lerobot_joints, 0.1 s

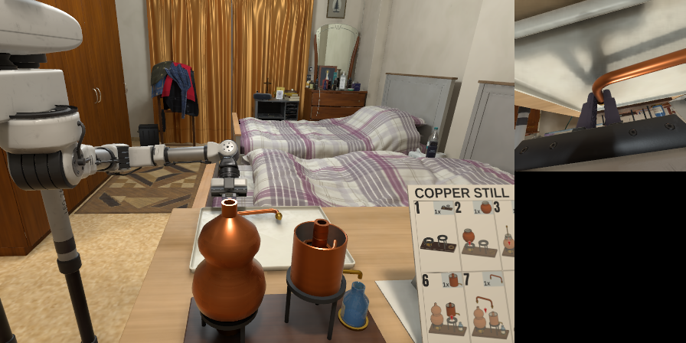R joints -103 74 88 102 62 90 -97, 574 239 34, 8 -69 -72, 99 12 0, 13. Torso joints 635. Base. Camera 667 -556 477, -1 94 -34, 100 3 3
{"j1.pos": -102.8, "j2.pos": 73.6, "j3.pos": 88.3, "j4.pos": 101.5, "j5.pos": 62.2, "j6.pos": 90.3, "j7.pos": -96.7, "grip.pos": 12, "t1.pos": 635.3, "forward.pos": 0.0, "left.pos": 0.0, "turn_left.pos": 0.0}

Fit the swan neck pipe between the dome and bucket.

{"j1.pos": -101.7, "j2.pos": 74.4, "j3.pos": 84.7, "j4.pos": 103.4, "j5.pos": 60.8, "j6.pos": 91.3, "j7.pos": -95.6, "grip.pos": 0, "t1.pos": 633.0, "forward.pos": 0.0, "left.pos": 0.0, "turn_left.pos": 0.0}
